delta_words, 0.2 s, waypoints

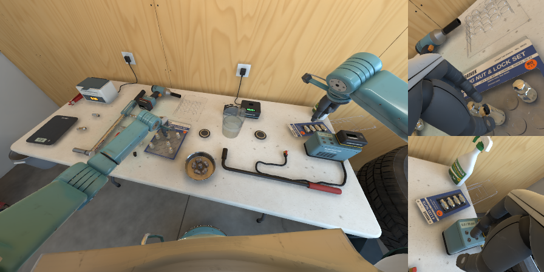R 431 357 374, 0 100 0, 88 0 47, 17, tips 15 24 125, 15 69 126, 6 43 74. L -206 577 481, 0 100 0, 4 0 -100, 14, tips 15 -26 125, 15 -67 126, 7 -43 74. Base. Head -4 52. Camera 637, 0 79 62, 100 0 0

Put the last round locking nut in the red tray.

R right 0t500500500i500500500m499500500 L down 10 tipaway 0 close 8t500494500i500506500m500500500
